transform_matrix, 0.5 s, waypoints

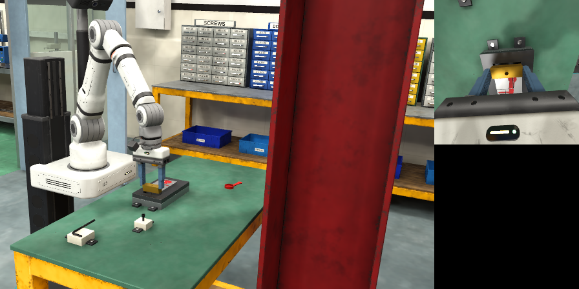R 486 -203 71, 4 0 -100, -100 1 -4, 59. Base. Camera 1186 -1329 573, -38 89 -27, 91 40 5
matrix: -0.009 -0.999 0.042 0.486 -1.000 0.009 -0.002 -0.203 0.002 -0.042 -0.999 0.071; gripper: 0.059
base: 0.000 0.000 0.000

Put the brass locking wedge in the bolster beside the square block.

matrix: -0.009 -0.999 0.033 0.484 -1.000 0.009 -0.002 -0.203 0.002 -0.033 -0.999 0.064; gripper: 0.049
